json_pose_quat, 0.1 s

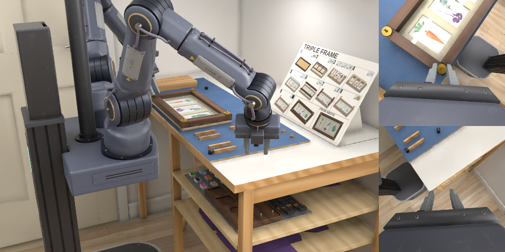R 346 -441 123, 24 41 -88, 87 -50 0, 39. L 328 381 59, 23 -40 -88, -86 -50 0, 23. Camera -257 -1450 653, 35 86 -37, 92 -38 -3
{"right": {"position": [0.346, -0.441, 0.123], "rotation": [0.121, -0.840, -0.485, -0.211], "gripper": 0.039}, "left": {"position": [0.328, 0.381, 0.059], "rotation": [0.120, 0.841, -0.484, 0.209], "gripper": 0.023}}

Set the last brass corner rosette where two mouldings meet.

{"left": {"position": [0.327, 0.379, 0.056], "rotation": [0.120, 0.841, -0.484, 0.210], "gripper": 0.039}}
